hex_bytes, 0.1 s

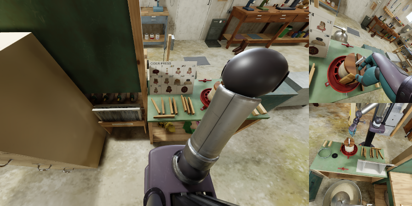R 489 486 495, -2 100 7, 46 -5 89, 6, tips 15 32 124, 15 62 126, 6 43 74, -10 40 66, -22 39 60. Base. Camera 772, 0 81 59, 100 0 0

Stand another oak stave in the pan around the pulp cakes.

80F7F37F87FC7FB800EEE8008008008008008008008008008008008008008008008127BF800
